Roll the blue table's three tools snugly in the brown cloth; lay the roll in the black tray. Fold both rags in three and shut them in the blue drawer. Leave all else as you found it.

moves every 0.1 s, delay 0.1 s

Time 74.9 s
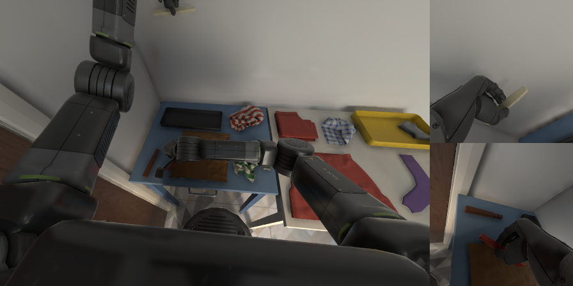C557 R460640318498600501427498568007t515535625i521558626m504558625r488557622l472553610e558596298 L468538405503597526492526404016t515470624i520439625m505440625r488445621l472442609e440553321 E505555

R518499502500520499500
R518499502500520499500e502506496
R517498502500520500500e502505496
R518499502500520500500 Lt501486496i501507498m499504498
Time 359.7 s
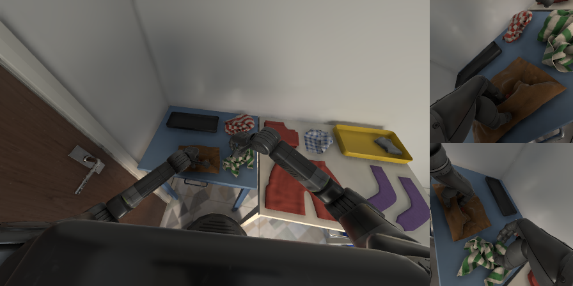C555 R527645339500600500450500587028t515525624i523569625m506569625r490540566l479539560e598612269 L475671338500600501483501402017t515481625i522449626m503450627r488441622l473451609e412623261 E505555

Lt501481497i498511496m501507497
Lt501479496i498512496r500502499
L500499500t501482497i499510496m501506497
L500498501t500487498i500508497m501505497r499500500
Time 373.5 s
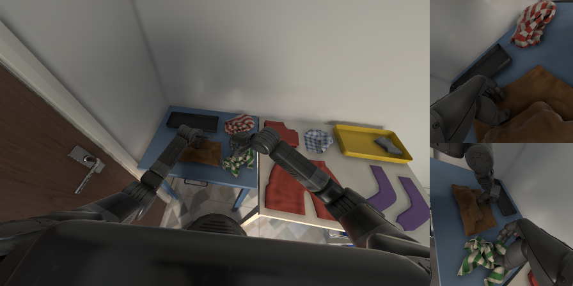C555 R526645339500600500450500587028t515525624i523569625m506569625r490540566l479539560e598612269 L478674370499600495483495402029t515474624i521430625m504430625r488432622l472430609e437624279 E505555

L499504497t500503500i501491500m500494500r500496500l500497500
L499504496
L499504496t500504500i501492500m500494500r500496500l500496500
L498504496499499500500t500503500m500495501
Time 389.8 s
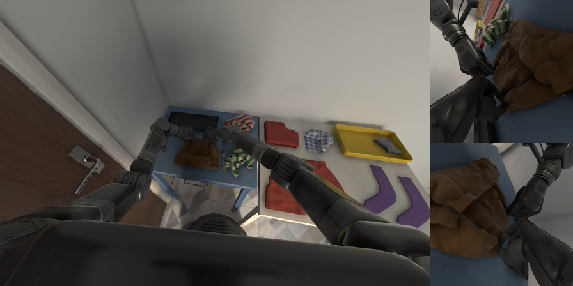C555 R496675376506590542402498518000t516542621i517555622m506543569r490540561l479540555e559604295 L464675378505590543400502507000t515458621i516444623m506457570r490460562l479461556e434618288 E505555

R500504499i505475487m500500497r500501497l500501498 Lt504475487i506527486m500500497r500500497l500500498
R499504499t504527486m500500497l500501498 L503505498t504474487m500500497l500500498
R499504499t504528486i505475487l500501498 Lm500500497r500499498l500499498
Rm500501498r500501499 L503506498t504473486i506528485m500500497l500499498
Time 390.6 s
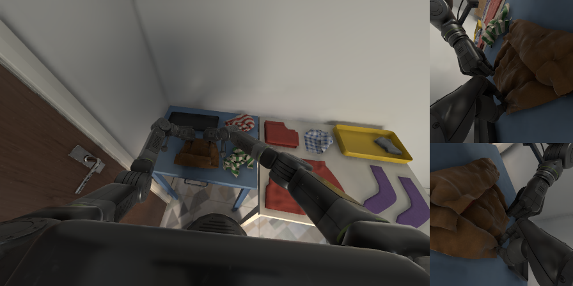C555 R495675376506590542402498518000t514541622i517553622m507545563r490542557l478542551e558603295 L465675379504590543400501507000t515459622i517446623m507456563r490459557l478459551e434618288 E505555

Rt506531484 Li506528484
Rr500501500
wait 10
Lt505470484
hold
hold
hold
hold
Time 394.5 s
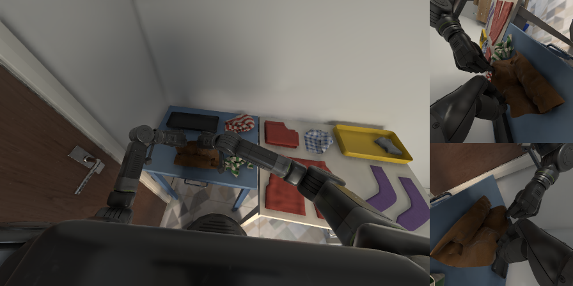C555 R492649348508584553401499517000t512540624i517552624m507545563r490543555l478542551e581609284 L459651353505584554400501507000t515460624i517447624m507455563r490457555l478458551e422628259 E505555

R496506473506500499500 L496506475506500500500l501500500
R497510474506500499500 L497509476506500500500
R497510474506500499500e500514482 L497510477506500499500e501502466
R496510474506500499500 L497509477506500499500e502501466
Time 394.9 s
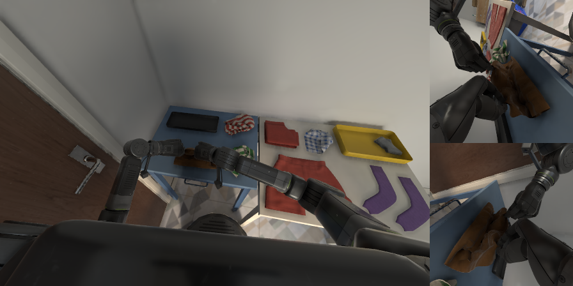C555 R490650338510579560401499517000t512540624i517552624m507545563r490543555l478542551e581615277 L458653344505580560400501507000t515460624i517447624m507455563r490457555l478458551e420629246 E505555

R496511475506500499500 L497510477506500500500e502499466
R496514477506500499500 L497512480506500500500e501498469
R497517479506500499500 L497516482506500500500e502498471
R497518481506500499500 L498517484506500500500e503498473
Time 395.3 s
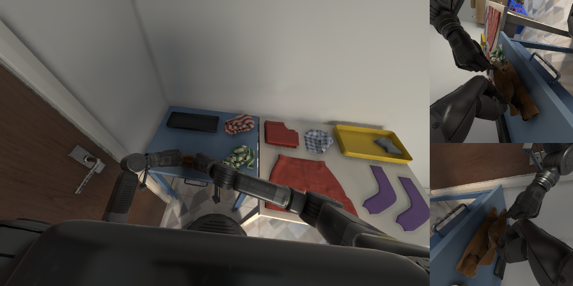C555 R488655328511574566401499517000t512540624i517552624m507545563r490543555l478542551e581621269 L456657336506574567400501507000t515460624i517447624m507455563r490457555l478458551e421629233 E505555

R498518483506500499500 L498515486506500500500e504497476
R499511489504500499500 L499510491504500500500
R500505496
hold
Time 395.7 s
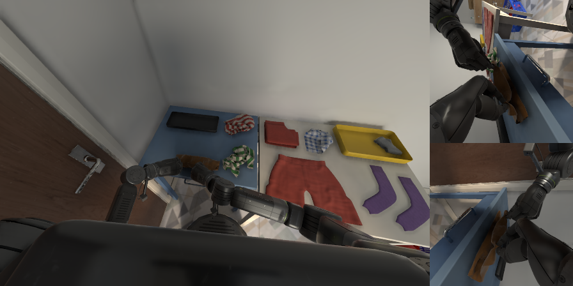C555 R487661322512569572401499517000t512540624i517552624m507545563r490543555l478542551e580625261 L455663331506569572400501507000t515460624i517447624m507455563r490457555l478458551e422628224 E505555

hold
hold
hold
hold
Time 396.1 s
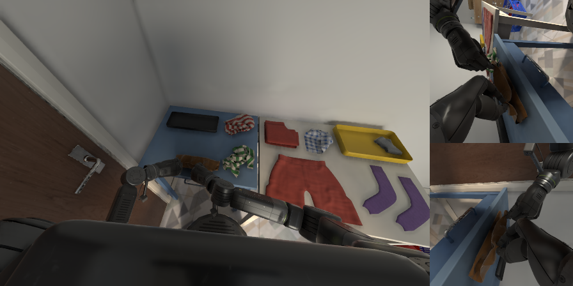C555 R487661322512568572401499517000t512540624i517552624m507545563r490543555l478542551e579625261 L455663330506569572400501507000t515460624i517447624m507455563r490457555l478458551e422628224 E505555

R502500502 L501500501
R502501503 L501500502
hold
hold
L501500500
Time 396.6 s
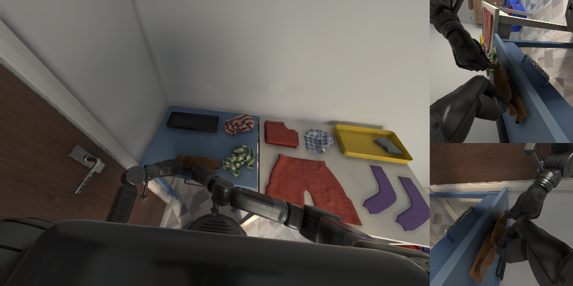C555 R487662323512568572401499517000t512540624i517552624m507545563r490543555l478542551e579625261 L455663331506569572400501507000t515460624i517447624m507455563r490457555l478458551e422628224 E505555

hold
R500501499501501500500 L501502499501500499500
R500505497503501500500 L500505497503500499500
R500509494504500500500 L499507495505500499500
R500510494505500499500 L498508494506500500500
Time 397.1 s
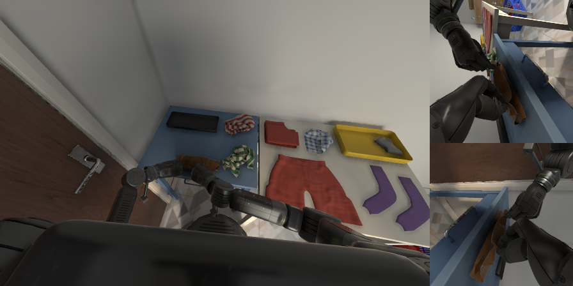C555 R487663322513567573402499518000t512540624i517552624m507545563r490543555l478542551e579626259 L455665330507567574400502507000t515460624i517447624m507455563r490457555l478458551e422628223 E505555

R500511494505500499500 L499508494506500500500
R500510494506500500500 L499509495506500500500
R500510495505500500500 L499509496505500499500
R501509497505500499500 L499508496504500499500
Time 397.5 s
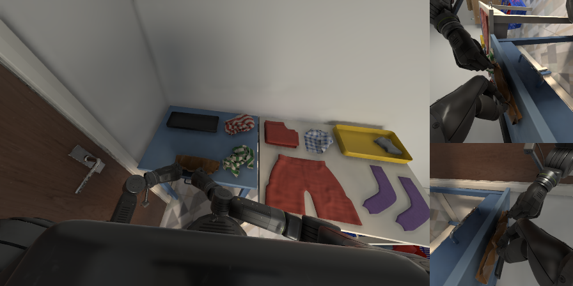C555 R487667320513561578402498518000t512540624i517552624m507545563r490543555l478542551e578628254 L454668328507561579400501508000t515460624i517447624m507455563r490457555l478458551e423627219 E505555

R501509498504500499500 L499508498504500500500
R501510498504500499500 L499508498504500500500
R501509498504500500500 L499508499504499500500
R501509499504501500500 L499508498504499500500
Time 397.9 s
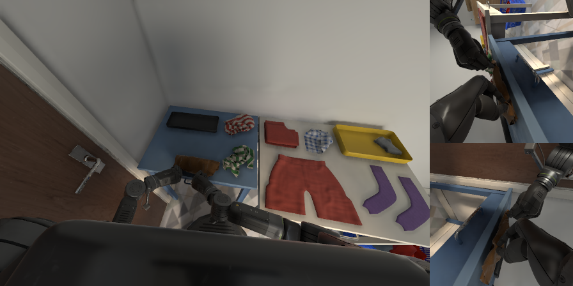C555 R487670319514556581402499518000t512540624i517552624m507545563r490543555l478542551e577629250 L454671327507556582400502508000t515460624i517447624m507455563r490457555l478458551e424627217 E505555

R501507499504500500500 L500507499504500500500
R501504499502500499500
R501501500
hold
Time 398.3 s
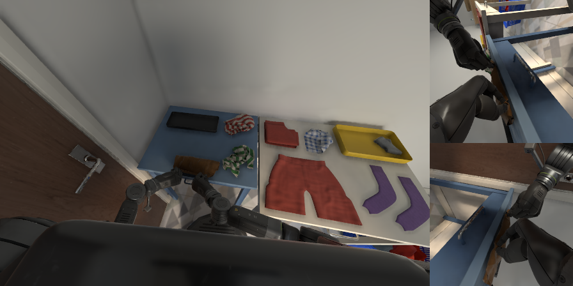C555 R487673318515553584402499518000t512541624i517552624m507545563r490543555l478542551e575630247 L453673326507553585400502507000t515460624i517447624m507455563r490457555l478458551e426627216 E505555

hold
R502502500 L500501500
R502504499t505516494r500500501 L498502499
R504504498t504508497i500496498m500500502r500499502l501499502 L497502499t502492497i501505498m500500502r500501502l500501501
R504501499t504493500i499509501m500500505r500499504 L497501500t501506500i500492501m500501504r500501504l501501503
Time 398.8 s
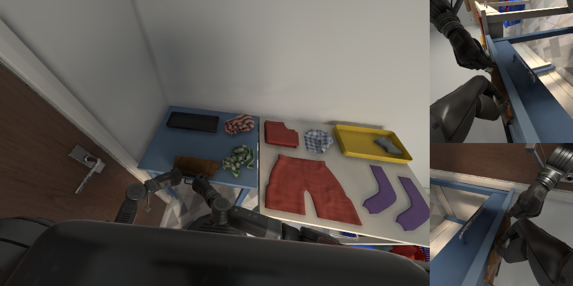C555 R487673318515553584402499518000t512541624i517552624m507545563r490543555l478542551e575630246 L453673326507553585400502507000t515460624i517447624m507455563r490457555l478458551e426627216 E505555

R505499500t503483501i498518502m500498508r500498508l501498507 L498500501t500516500i498483501m499501509r500502508l501503506
R504499500t503481501i499518502m500499508r500499505l500499504 L497499502t500518501i498482501m499501506r500501505l501502507
R504500500t500488500i499511500 L497499502t500512501i499489501
R504500500t500496500i500503500r500500502l500500502 L497499501m500500502r500500502l500500502
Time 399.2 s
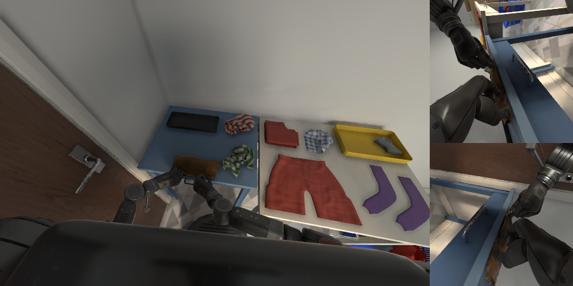C555 R489674317515553584402499518014t515526625i515568626m507543571r490541563l479540557e577630246 L452674326507553585400502507014t515474624i515432625m506457571r490459562l479461557e425626216 E505555

R504499501m499500502 L498500501t500501500m500500502l500500501
R504499500r500500502 L497500501m500500502r500500502
R504499500m500500501 L497500502m500500502r500500502
R504499499r500499501l500499501 L497499501
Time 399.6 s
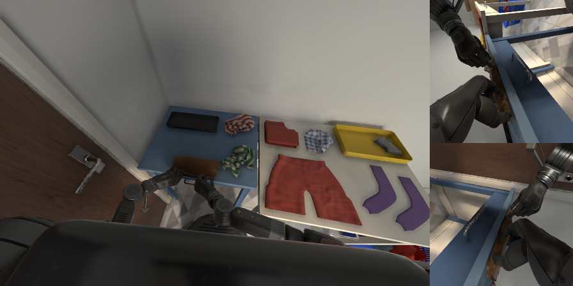C555 R490674317515553584402499518020t515522625i515572626m506543574r490541565l478540558e578630245 L450674326507553585400502507021t515478625i515428626m506457572r490459564l479461559e424626216 E505555

R503496497 L498496498
R502493494 L498492494
R501490491 L498490492
R500489492499501501500t500498500i500502500e504499499 L498490492499499500500t500502500i500498500
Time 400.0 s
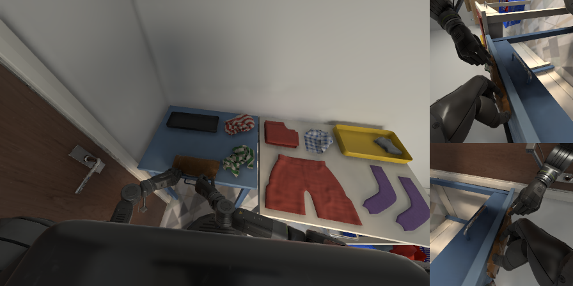C555 R491672315515553584402499518020t515522625i515571626m506543574r490540566l478539559e579630244 L449672325507553585400502507021t515478624i515428626m506457574r490459566l479461559e423626215 E505555

R502487497495506503500t500492500i500508500 L499488497494495499500t500508500i500493500
R504485504491512505500t500487500i500512500 L501487502489490498500t500512500i500488500
R505483507488516507500 L502485506486487497500t500510500
R505484508487517507500 L503485507486486497500
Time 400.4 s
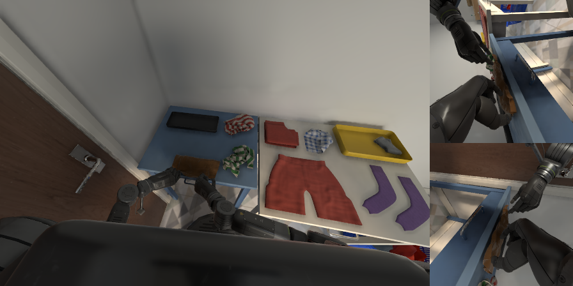C555 R492668314519558579403497525031t515515625i515579626m506543574r490540566l478539559e579630244 L448668324503558581400503501032t515485625i515421626m506457574r490459566l479461559e422624212 E505555

R505484507487517507500 L502485507486486497500
R506483508487517507500 L502485507486485497500e508506509
R506483508487516507500 L502485507486485497500e502505512
R506484509487516507500 L502485507485486498500e499505516
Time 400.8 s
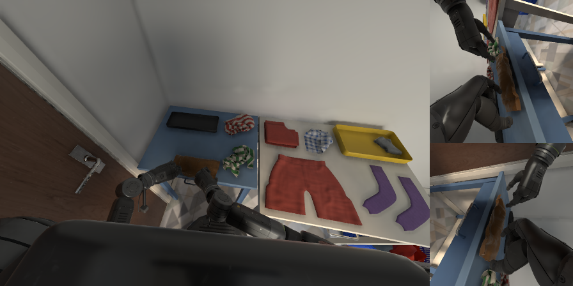C555 R494662316529573562412494547039t515509625i515584626m506543574r490540566l478539559e573631244 L448663325491573568402506481039t515490625i515416626m506457574r490459566l479461559e426626214 E505555

R506484509487516507500 L501486508485486497500e500505519
R507484509487517507500 L501486508485486497500e500506522
R507484508488517507500 L501486507486485497500e504507523
R506485507489515506500 L501486506487486498500e504507524
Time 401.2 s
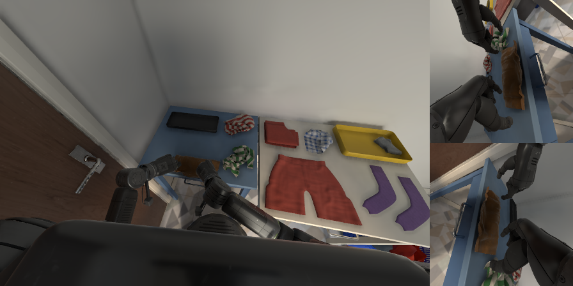C555 R496657318532585541425496566039t515509625i515584626m506543574r490540566l478539559e566632245 L448659327483585550408503462039t515491625i515416626m506457574r490459566l479461559e426628222 E505555

R504490505492510504500 L502490504491491498500e502504517
R502495503 Le499501508
L501499501499499500500
hold
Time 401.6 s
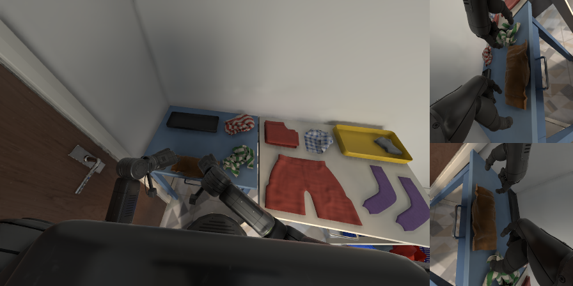C555 R498653319532591526436500577039t515509625i515584626m506543574r490540566l478539559e560632246 L448655328479591536413500450040t515491625i515416626m506457574r490459566l479461559e427630228 E505555

hold
hold
Lt500501500i500499500m500500501
Lt500505501i502494501m500499512
Lt500513500i505488500m499489532
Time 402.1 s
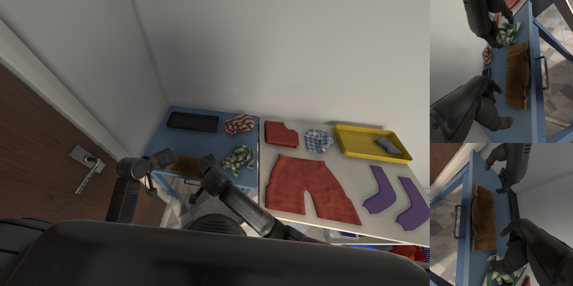C555 R498653319532591527436500577039t515509625i515584626m506543574r490540566l478539559e560632246 L448655328479591536414500450040t515491625i515415626m506457574r490459566l479461559e427630228 E505555

Lt500517499i506483499m499461546
Lt500515498i506488499m501441536
Li504492498m501457515
Lm501475501
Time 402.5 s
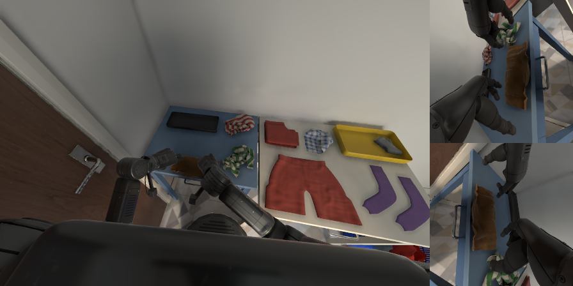C555 R498653319532591527436500577039t515509625i515584626m506543574r490540566l478539559e560632246 L448655328479591536414500450085t515509624i522397625m505420624r490459566l479461559e427630228 E505555

Lm500490499
hold
Ri500502500m500500501
Rt500495500i501507500m499501511
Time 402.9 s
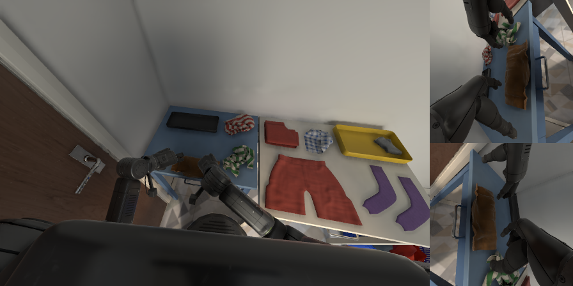C555 R498653319532591527436500577039t515509625i515584626m506543574r490540566l478539559e560632246 L448655328479591536414500450096t515512623i524394624m506394625r490459566l479461559e427630228 E505555

Rt500488500i505514500m498513533
Rt500482499i506515500m499544546
Rt500484498i506513498m501557535
Ri504507498m502544515
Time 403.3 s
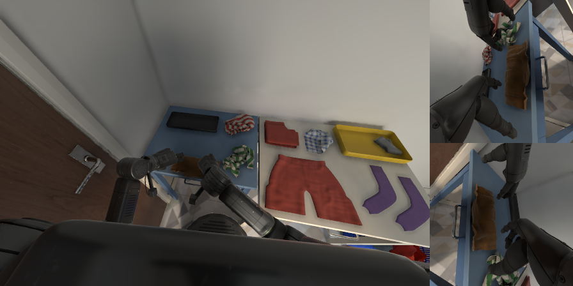C555 R498653319532591527436500577067t515497625i520598626m504559611r490540566l478539559e560632246 L448655328479591536414500450096t515512623i524394624m506394625r490459566l479461559e427630228 E505555

Ri502503499m501523501
hold
hold
hold
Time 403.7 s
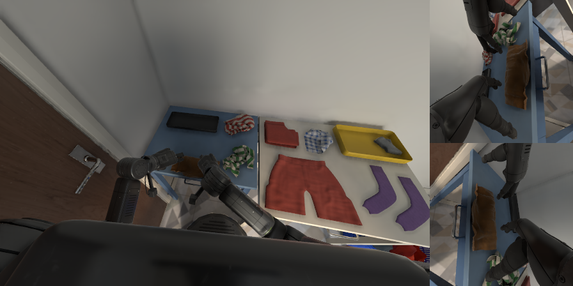C555 R498653319532591527436500577096t515488623i523603625m506605625r490540566l478539559e560632246 L448655328479591536414500450096t515512623i524394624m506394625r490459566l479461559e427630228 E505555

hold
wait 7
R508494503501507504500t500509502i500497501m500496501 L507494504499496496500t500498501i500507501m500504500e499501505
R515489504501513508500t500510502i500491501m500490501 L514488507497491492500t500492501i500512501m500509500e500502511
R519486505501517511500i500489500m500488500e503501490 L518484509496488490500t500488501i500507501m500512500e500502515
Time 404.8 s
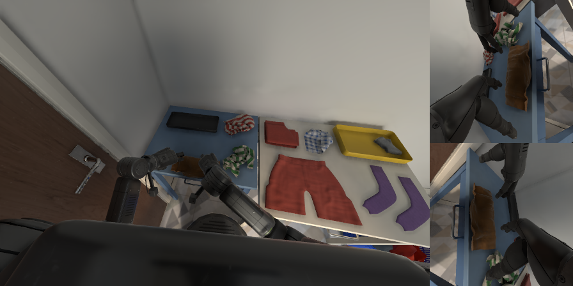C555 R499651320531592526440498580095t515492624i523602626m506604625r490540566l478539559e560632246 L450654329481592535415502447096t515511623i524399625m506396625r490459566l479461559e427630229 E505555

R519487505501517511500t500505500m500496500e507500496 L519484509496488490500t500494501i500505500m500505500e501502515
R520487506501517511500m500496500e511499501 L518485509496488490500i500503500m500505500e502502515
R519487505501516511500t500503500e513499504 L518485509496488490500i500503500e502502515
R519486505501517511500t500506501i500498501m500495500e514498505 L518485509496487490500t500501499e503502515
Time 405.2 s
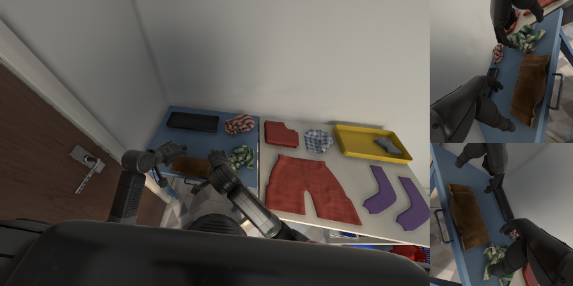C555 R506647321522595521461489591078t515500625i523592625m506594626r490540566l478539559e562633244 L456648332488596527426510433081t515502625i524407625m506406625r490459566l479461559e427631234 E505555

R519486505501517511500t500501500i501500500m500499500e513498506 L518485509496487490500t500498499e503501516
R519487505501517511500t500504500i500497500m500498500e513497507 L518485509496488490500e503501516
R519487504501517511500t500509500i500495500m500496499r500500497l501500497e513497507 L517485509496488490500t500497500e503501516
R519487504501517510500t500498500i500502500m500501500r500500501l501500500e511497506 L517485509496488490500t500496501i500503500m500503500e504501516
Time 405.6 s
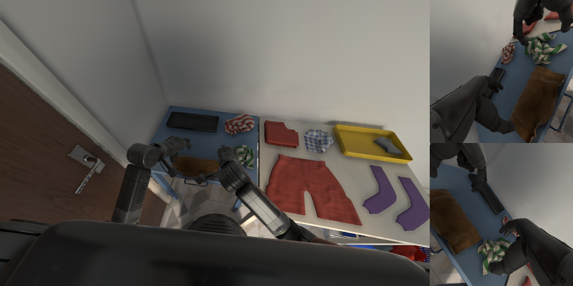C555 R513641323511598519485483597071t515504625i524590626m506591625r490540566l478539559e567632246 L464642335498598520440515421078t515500624i524408626m506408625r490459566l479461559e428632240 E505555

R518487504501517510500r500500501e506499502 L517485508496488490500t500498500i500501500m501500500e504500515
R518487504501517511500t500494499e506499502 L517485508496488490500i500499500e505500516
R518486504501516511500e507498503 L517485508496487490500m500499500e505500516
R519486504501517511500e504499502 L517485509496487490500t500501500i500499500e505500516
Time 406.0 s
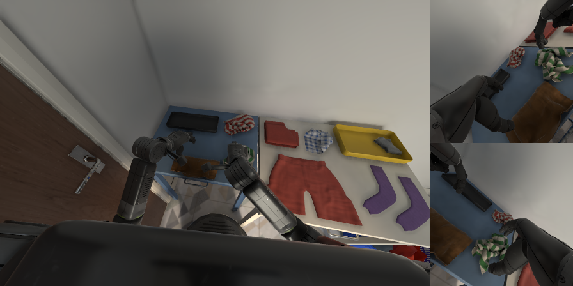C555 R519636324501598519510481598075t515502625i524592626m506592626r490540566l479539559e570631247 L470637338508599515456517412075t515498624i524408626m507408625r490459566l479461559e430632247 E505555

R518487504501516510500 L516486508497489490500e505499515
R512492502500511506500 L510491505498493494500e503499510
R505497501500504502500 L505496502499497497500e501500504
hold
